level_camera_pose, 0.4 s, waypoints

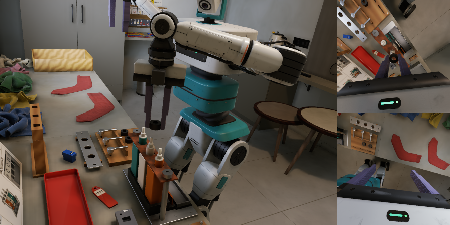R -201 168 1260, 0 100 0, -54 0 84, 128. L -1 338 697, 0 100 -1, 100 0 -9, 31. Base. Camera 1362, 4 40 92, 99 -10 0
R450542565500600500446500584128 L500584424500600499600500491031 B500500500

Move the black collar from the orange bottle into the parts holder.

L494585442500600499559500419001
